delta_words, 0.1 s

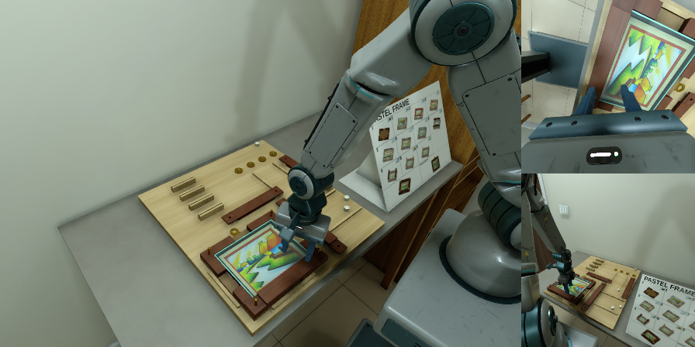R 111 637 498, -1 100 0, -91 -1 41, 47. Base. Camera 731, 3 63 77, 100 -4 0

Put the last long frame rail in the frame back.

R right 8 away 17 ccw 8 B500500500
